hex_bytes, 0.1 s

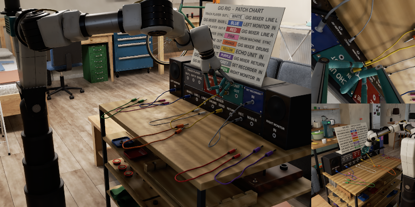R 266 461 1456, 31 93 18, -79 15 60, 27, tips 0 -7 175, -38 -21 122, -6 7 173. Base. Camera 569, -1 31 95, 100 2 0

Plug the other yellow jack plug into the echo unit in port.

7EA7FA806800800800DB1800800800800800800800800800800800800
